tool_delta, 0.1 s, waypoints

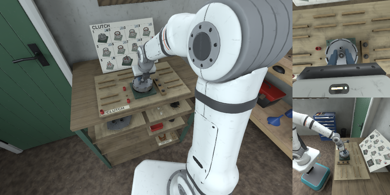R -24 476 555, -13 92 38, 94 0 33, 25. Camera 569, 0 76 66, 100 0 0

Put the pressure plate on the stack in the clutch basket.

R502500496501500499500
